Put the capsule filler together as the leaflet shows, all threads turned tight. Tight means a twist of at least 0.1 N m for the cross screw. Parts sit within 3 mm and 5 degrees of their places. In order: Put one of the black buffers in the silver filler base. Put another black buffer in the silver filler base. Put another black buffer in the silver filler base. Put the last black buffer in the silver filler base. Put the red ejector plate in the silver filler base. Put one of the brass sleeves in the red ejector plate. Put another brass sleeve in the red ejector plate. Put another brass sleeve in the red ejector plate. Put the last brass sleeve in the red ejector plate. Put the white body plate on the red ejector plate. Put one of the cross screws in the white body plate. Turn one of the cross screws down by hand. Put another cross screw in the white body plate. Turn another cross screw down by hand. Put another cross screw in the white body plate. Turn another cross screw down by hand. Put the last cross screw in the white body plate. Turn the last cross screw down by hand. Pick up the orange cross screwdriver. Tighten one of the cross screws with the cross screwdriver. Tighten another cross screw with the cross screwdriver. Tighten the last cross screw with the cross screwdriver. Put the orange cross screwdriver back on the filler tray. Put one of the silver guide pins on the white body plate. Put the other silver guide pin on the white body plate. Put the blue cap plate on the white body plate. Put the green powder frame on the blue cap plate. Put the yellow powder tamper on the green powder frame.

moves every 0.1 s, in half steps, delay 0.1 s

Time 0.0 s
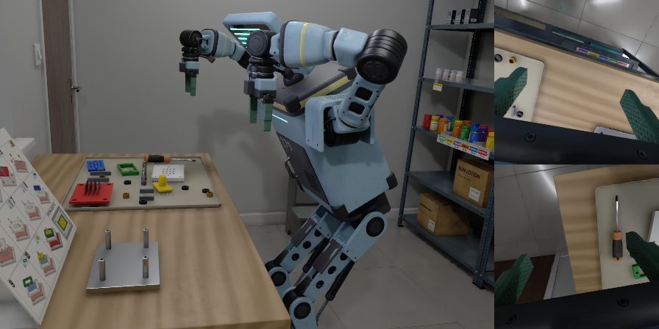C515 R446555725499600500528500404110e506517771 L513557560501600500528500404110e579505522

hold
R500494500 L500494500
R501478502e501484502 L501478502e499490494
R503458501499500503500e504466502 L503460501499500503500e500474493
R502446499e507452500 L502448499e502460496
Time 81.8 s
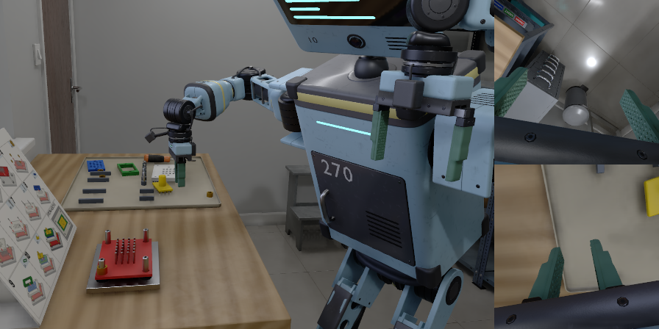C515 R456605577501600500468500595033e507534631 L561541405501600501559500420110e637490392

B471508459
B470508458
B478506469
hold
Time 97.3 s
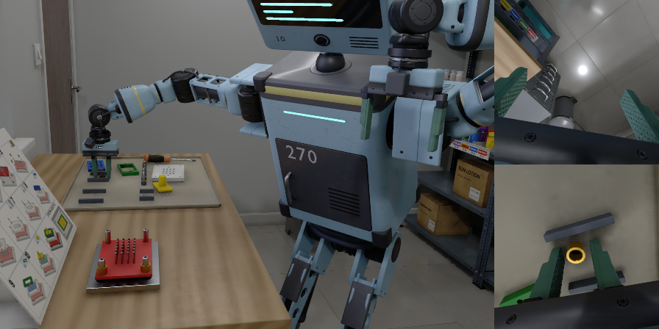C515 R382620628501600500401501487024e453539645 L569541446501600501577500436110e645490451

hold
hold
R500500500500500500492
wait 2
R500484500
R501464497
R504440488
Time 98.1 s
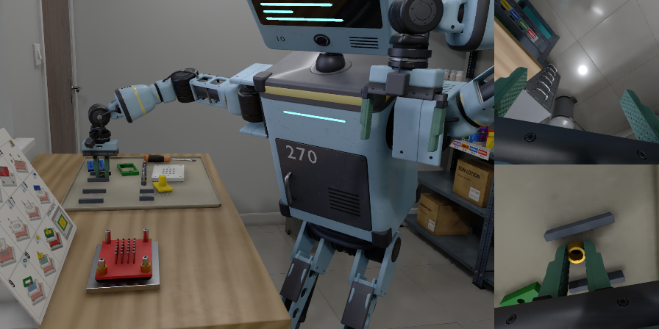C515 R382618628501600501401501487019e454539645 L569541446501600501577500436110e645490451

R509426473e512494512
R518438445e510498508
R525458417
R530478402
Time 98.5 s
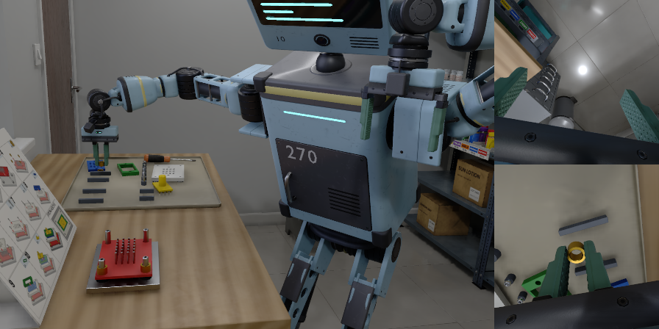C515 R385605620500600500401500487019e456537647 L569541446501600501577500436110e645490451

R534492398
R534496398
R534496398
R534496398
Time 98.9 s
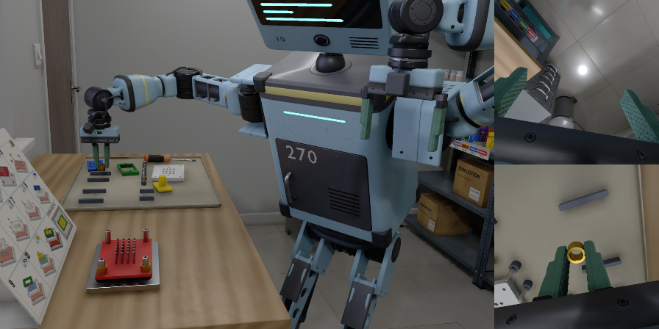C515 R392602598500600501401500487019e452538644 L569541446501600501577500436110e645490451

R533496396
R534496398
R534496398
R534496398
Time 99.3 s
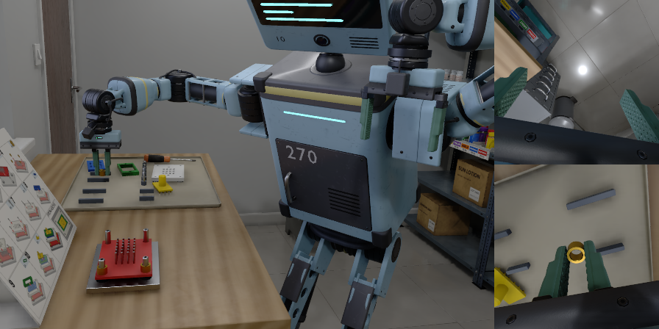C515 R399601575500600501401500487019e444541635 L569541446501600501577500436110e645490451

R534496398
R534496398
R534496398e461518428
R532496399e463512424
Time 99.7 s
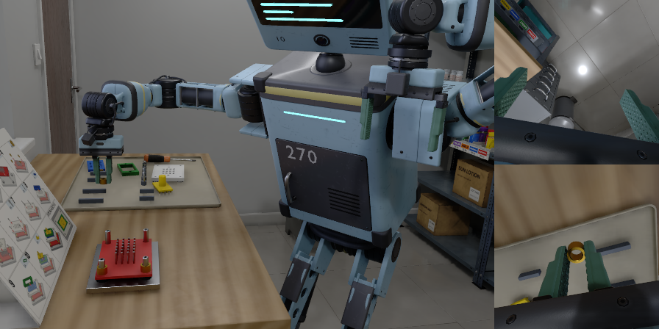C515 R406600556501600500401501487019e438545626 L569541446501600501577500436110e645490451

R531494397e466512418
R534496398e471514417
R534496398e476512414
R532498399e480510409
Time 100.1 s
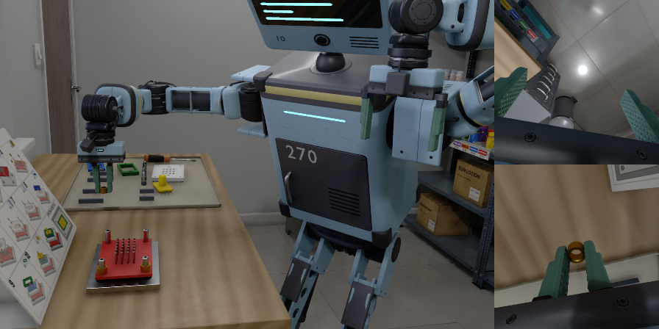C515 R413599531501600500401501487019e429549604 L569541446501600501577500436110e645490451

R533494396
R534496398
R532494399
R531494404
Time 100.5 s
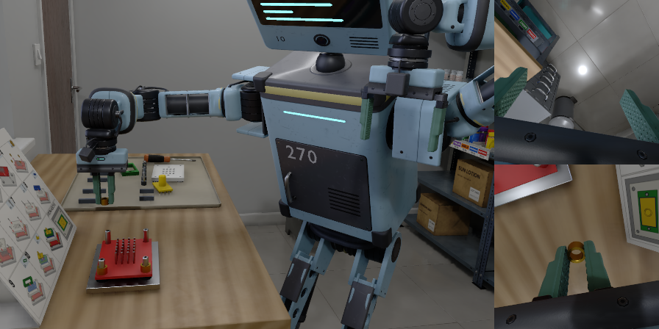C515 R420599512501600501401501487019e427550588 L569541446501600501577500436110e645490451

R529496412
R523498434
R513498457
R506498480
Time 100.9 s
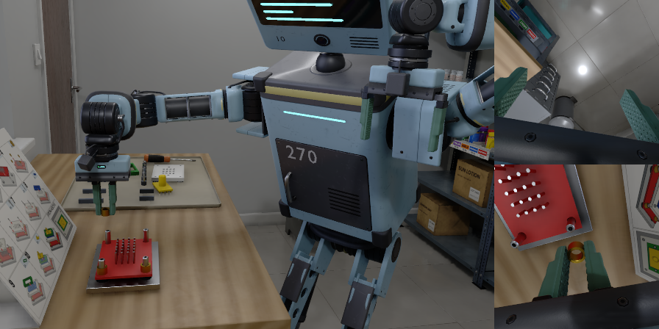C515 R426598493501600501401501487019e428551570 L569541446501600501577500436110e645490451

hold
hold
hold
R501522502
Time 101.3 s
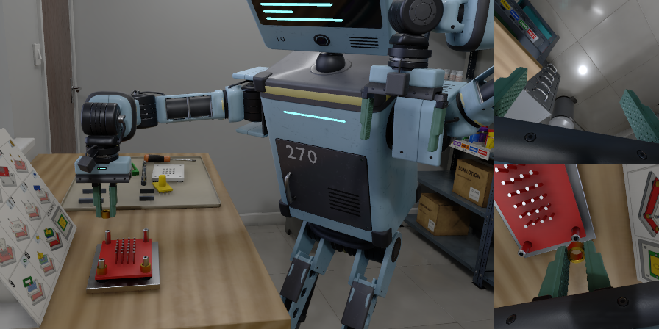C515 R426597491501600500401501487019e429551567 L569541446501600501577500436110e645490451

R502540503
R502540503
R499528503
R501526502
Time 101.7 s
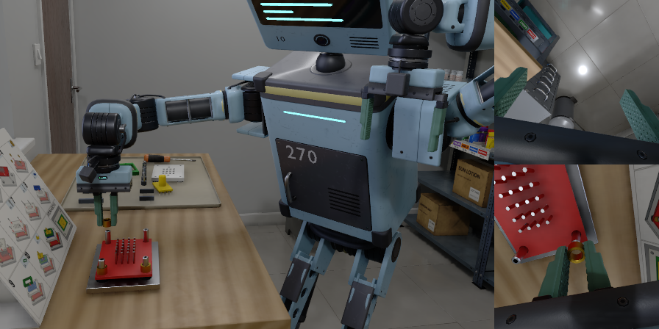C515 R427604491501600500401501487019e429554568 L569541446501600501577500436110e645490451

R501530502
R500532500
R500532500
R500524500
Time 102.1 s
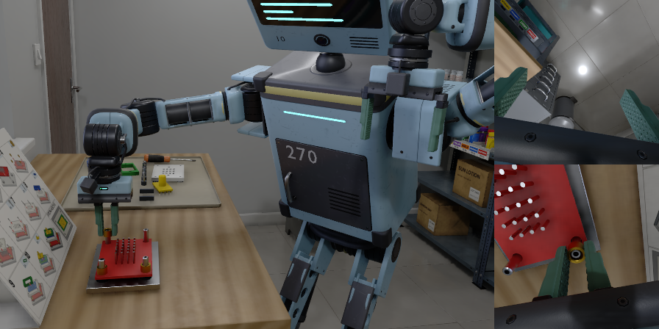C515 R427611491501600500401501487019e429557568 L569541446500600501577500436110e645490451

R500516500500500500514
hold
hold
hold
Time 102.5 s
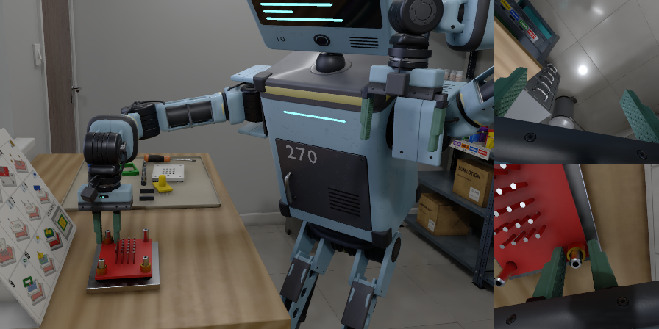C515 R427614491501600500401501487033e430558568 L569541446501600501577500436110e645490451

hold
hold
R500484500
R498466504
R492444521
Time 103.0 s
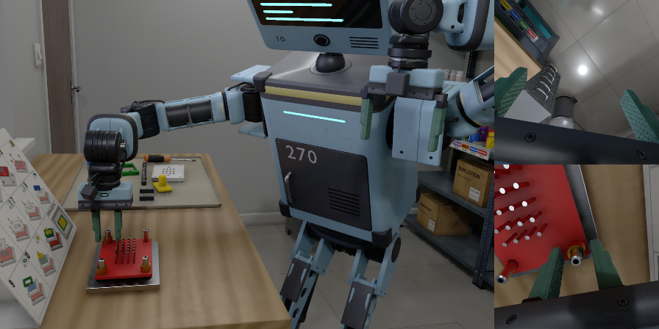C515 R427611491501600500401501487033e430557568 L569541446501600501577500436110e645490451

R486434542
R476452568500498500500
R469480591
R466498605e496486598
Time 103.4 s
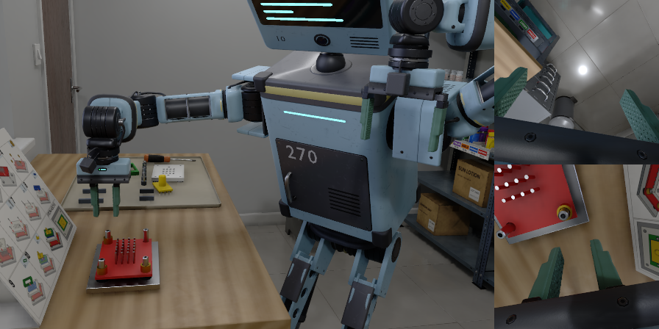C515 R423600502500600500401500487033e428552577 L569541446500600501577500436110e645490451

R466504605502498499500
R466504602
R466504602500498500500
R465502603
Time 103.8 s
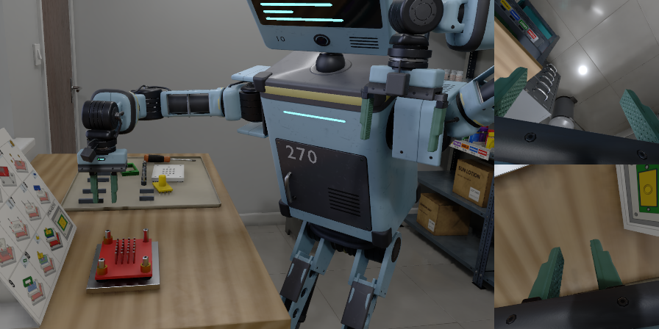C515 R414601528500600500401500485033e429549603 L569541446500600501577500436110e645490451

R466504605
R465504603500498500500
R465504603
R465504603502498499500
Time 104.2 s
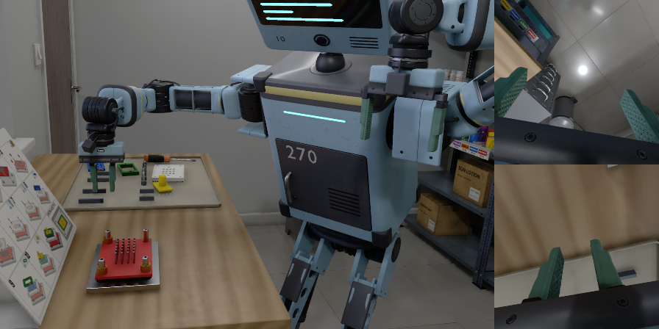C515 R408602548500600500401500484033e434547618 L569541446500600501577500436110e645490451

R465504603502498499500
R465504603500498500500
R465502603
R465502603500498500500
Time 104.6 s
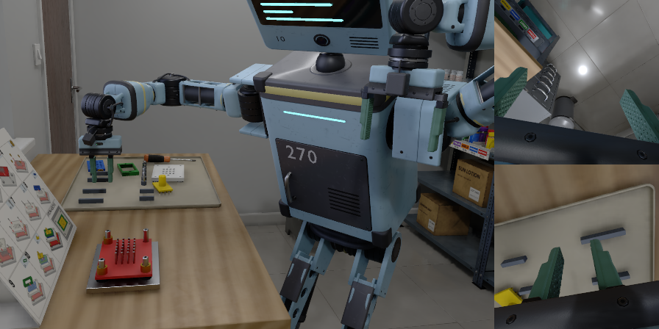C515 R399603573500600500401501483033e444541635 L569541446500600501577500436110e645490451

R465504603
R465504603e531490535
R465504603500498500500e531494532
R465504603e525496525
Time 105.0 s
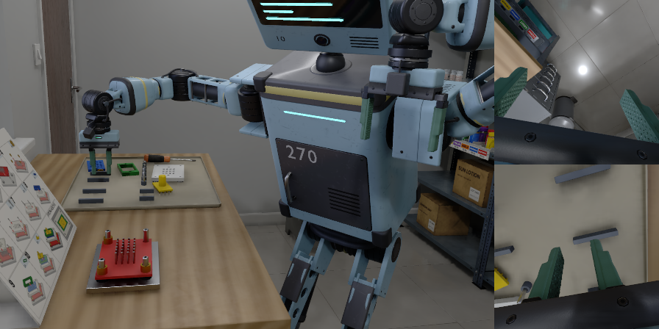C515 R393603592501600500402501482033e450539642 L569541446500600501577500436110e645490451

R465504603
R465502603
R465504603501498502500
R465504603
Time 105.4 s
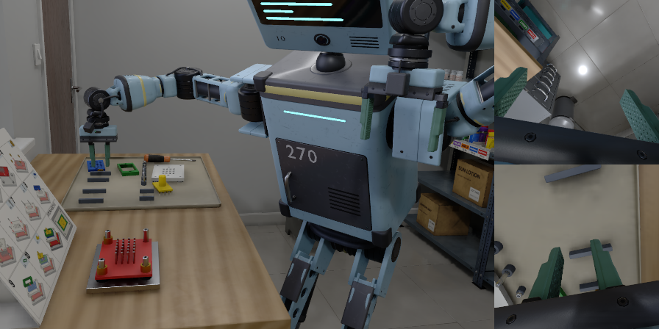C515 R384604618500600500402500481033e455537646 L569541446500600501577500436110e645490451

R465504603500498500500
R466502598502498499500
R469502587
R477502566501498502500
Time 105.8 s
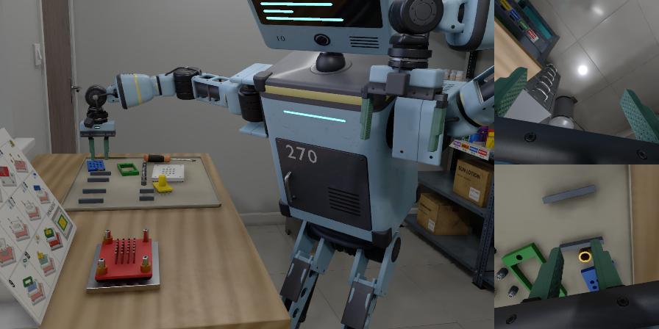C515 R378605637501600500402501479033e454538645 L569541446500600501577500436110e645490451

R485502544
R493502523
hold
hold
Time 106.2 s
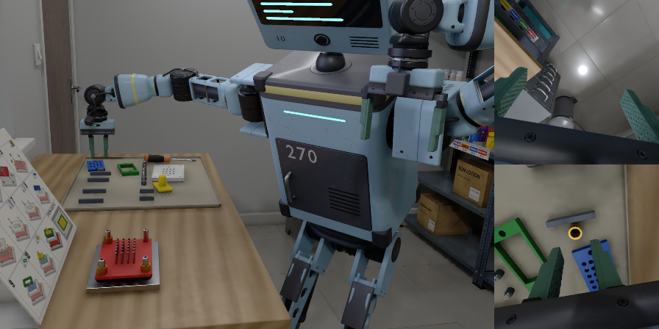C515 R375605645500600500402500479033e451539643 L569541446500600501577500436110e645490451

hold
R500528500
R503556501
R503564501
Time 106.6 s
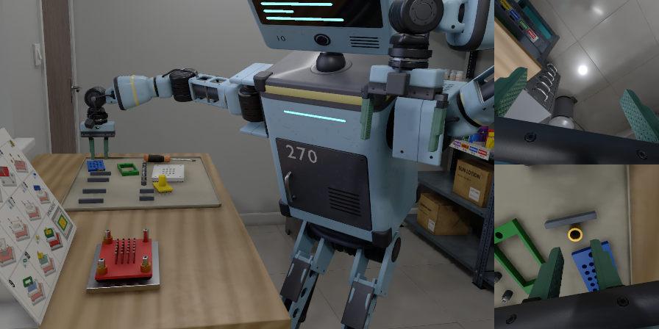C515 R376609645500600501402500479033e451539643 L569541446500600501577500436110e645490451

R500554500
R500534500
R500518500
hold
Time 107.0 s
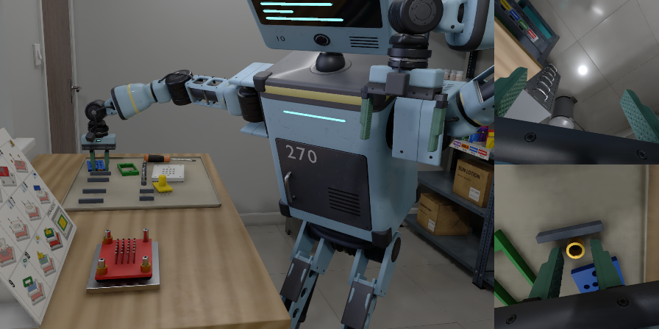C515 R376619645500600501402500479033e449541641 L569541446501600501577500436110e645490451

hold
R500500500
R500500500500500500481
hold
hold
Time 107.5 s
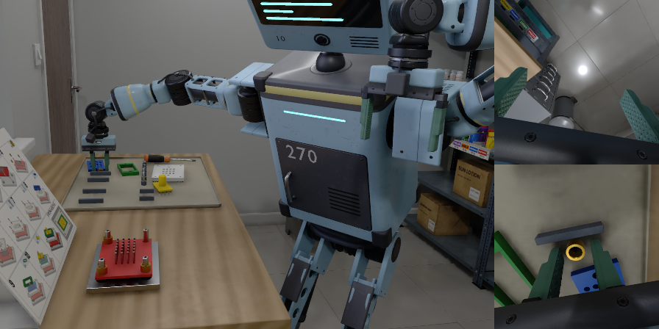C515 R376620645500600501402500479021e449541641 L569541446501600501577500436110e645490451

hold
hold
R500500500500500500492
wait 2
R500484500
R503466493e510496513
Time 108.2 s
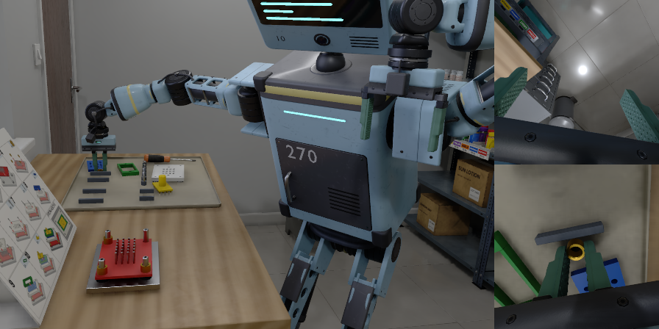C515 R376619645500600501402500479019e449541641 L569541446501600501577500436110e645490451

R513456471e521492523
R525456445e529490529
R539468422e528484527
R547482408499500498500e524484520
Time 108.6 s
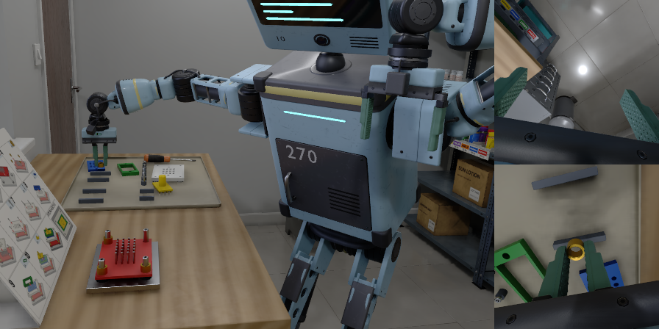C515 R381610635500600501402500479019e455538647 L569541446500600501577500436110e645490451

R550492402e514490512
R547492401
R548492398
R549492400
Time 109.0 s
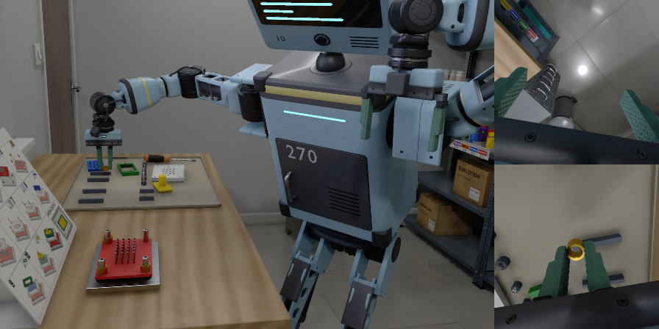C515 R390608616500600501402500479019e457537648 L569541446501600501577500436110e645490451

R549490400
R547490401
R547492401e481512484
R548492403e475518478
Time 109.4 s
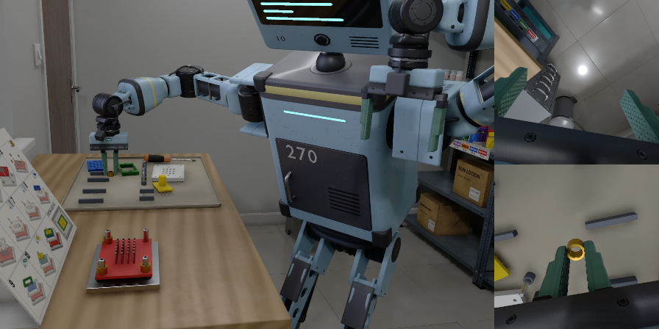C515 R401606592500600501402500479019e454537646 L569541446501600501577500436110e645490451

R547490401
R547490401
R547492401
R547492401
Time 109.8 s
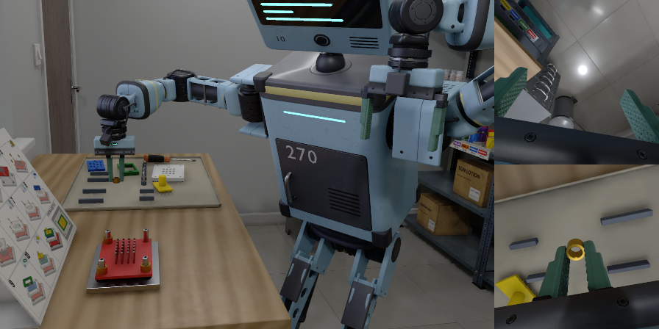C515 R410604573500600501402500479019e449539641 L569541446501600501577500436110e645490451

R549492400
R547490401
R548490403
R547490401
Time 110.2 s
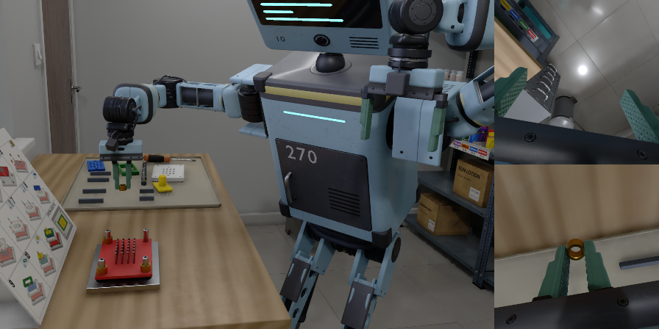C515 R422602549501600500402501479019e437546624 L569541446501600501577500436110e645490451

R547492401e461518413
R547492401e465510404
R547490401e471512398
R547490401
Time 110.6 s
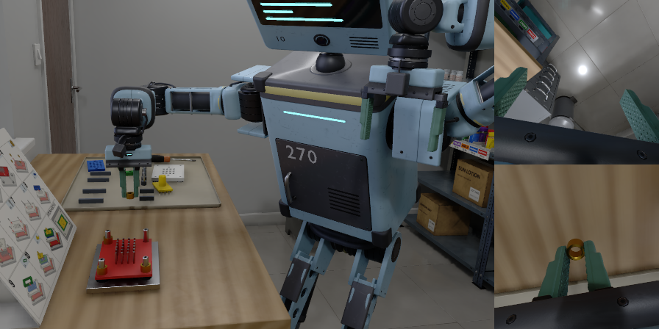C515 R431600530501600501402501479019e431548610 L569541446501600501577500436110e645490451

R548490403
R548492403
R544492407
R541492414
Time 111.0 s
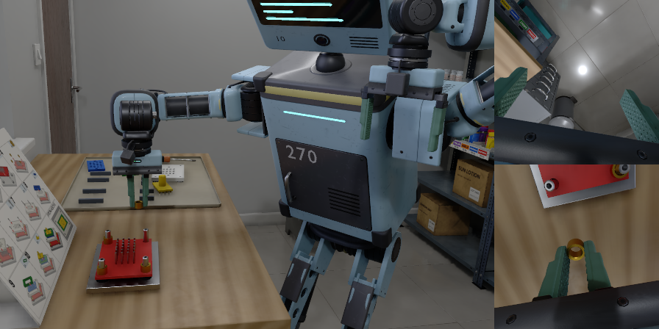C515 R441598509501600500402501479019e427551587 L569541446501600501577500436110e645490451

R530494435
R521496457
R511498479
hold
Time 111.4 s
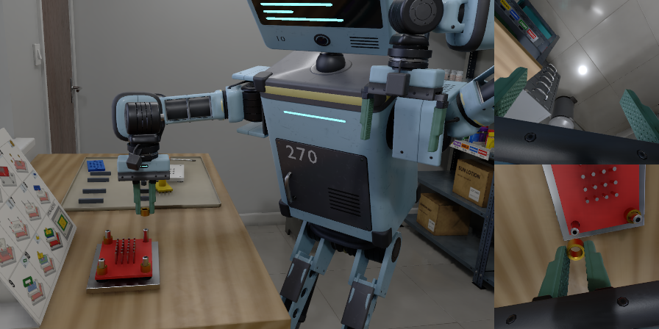C515 R447597496501600500402501479019e428553570 L569541446501600501577500436110e645490451

hold
R498500501
R498504501
R500520500
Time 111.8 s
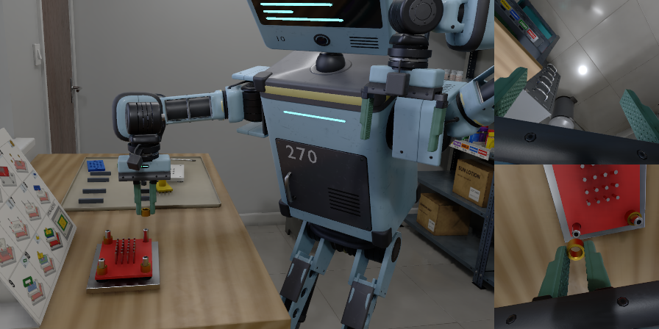C515 R447597496501600500402501479019e428553570 L569541446501600501577500436110e645490451

R499538498
R500538500
R500530500e501504502
R500526500
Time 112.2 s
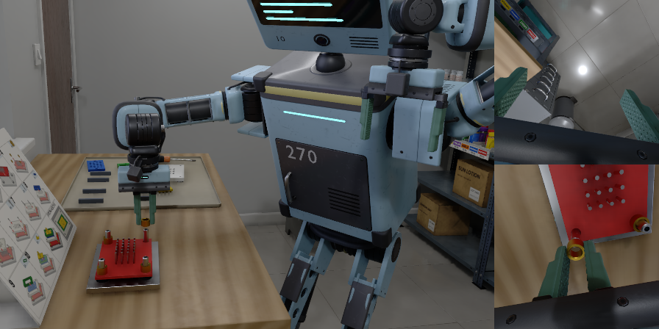C515 R447604496501600500402501479019e429555571 L569541446501600501577500436110e645490451

R500528500
R501532502
R500532500
R500524500
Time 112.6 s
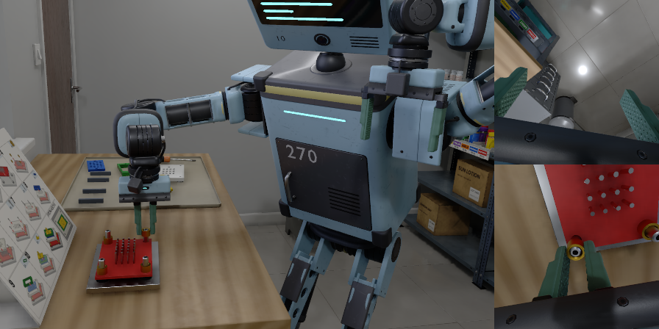C515 R447611496501600500402501479019e429558571 L569541446501600501577500436110e645490451

R500516500501500502514
R500508500
R500502500500500500500
hold
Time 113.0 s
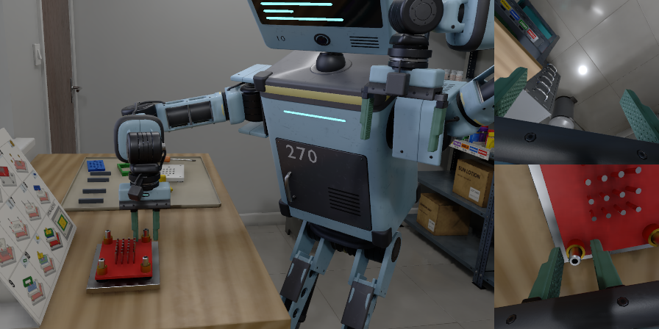C515 R447613496500600500402501479033e429559571 L569541446501600501577500436110e645490451

hold
hold
R500484500
R498466504500500500503
R491444520
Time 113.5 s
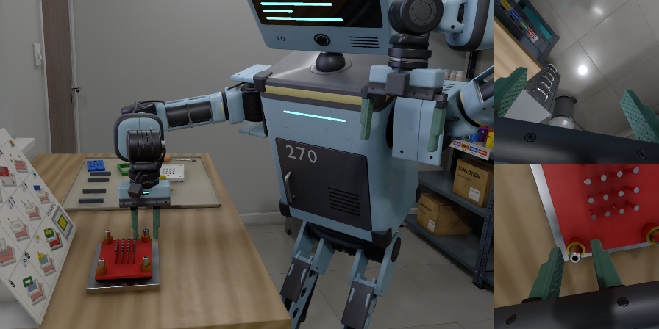C515 R447611496501600500402501479033e429558571 L569541446501600501577500436110e645490451

R484436540500500500505
R473452568
R466480591502498499506
R464496602
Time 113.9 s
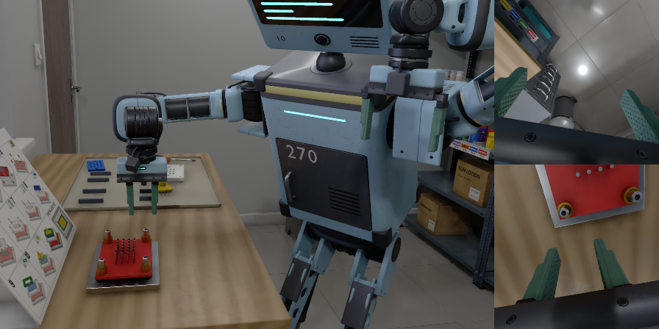C515 R442600510500600500402500478047e427552585 L569541446500600501577500436110e645490451

R464500602500500500506
R462504603500500500500
R464504602500498500506
R466504602
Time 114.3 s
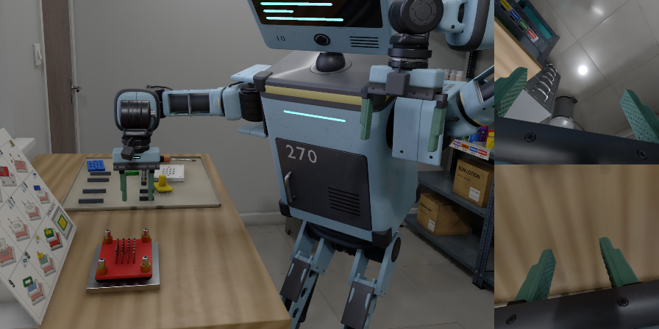C515 R434601532500600500403500477059e431549609 L569541446500600501577500436110e645490451

R467502604502500499505
R470502605
R474502603500500500506
R477502605
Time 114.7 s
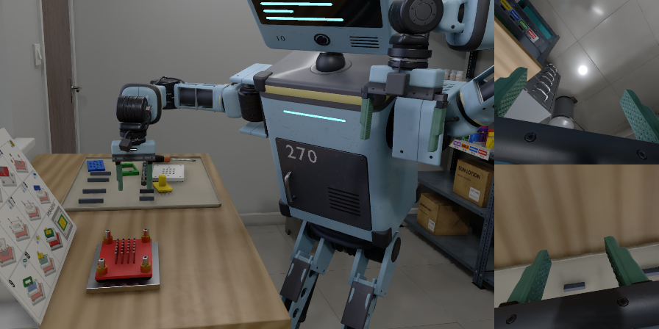C515 R427601554500600500403501477070e441543630 L569541446500600501577500436110e645490451

R478502607500498500505e564472583
R480504606
R483504606500500500504
R487502609
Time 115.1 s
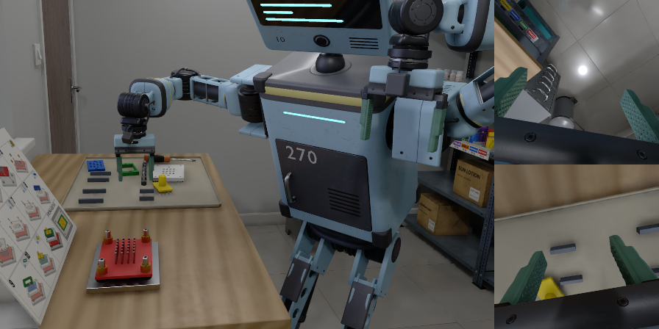C515 R423602578500600500403500476079e456537647 L569541446500600501577500436110e645490451

R488502608502500499505e572476552
R490502607e570482546
R492502606500500500507e572482541
R493502607e570482535
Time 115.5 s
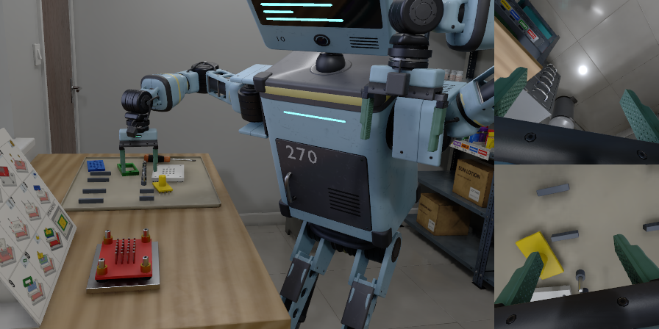C515 R421602601501600500403501476091e471532657 L569541446500600501577500436110e645490451

R494504609500498500506e564486529
R493502607e558488523
R494502609500498500506e554492519
R496504608e546496514
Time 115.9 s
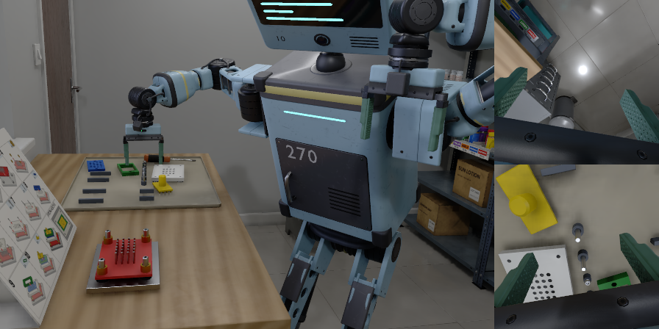C515 R420603621501600500403501475102e481530661 L569541446500600501577500436110e645490451

R497502607503500501505e540496511
R496502601e531502509
R496502594500500500500
R499502571
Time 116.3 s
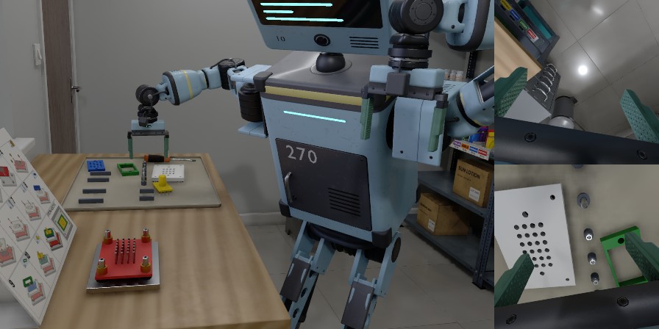C515 R419603644500600500403501475108e490529664 L569541446500600501577500436110e645490451

R500502547
R499500522
hold
hold
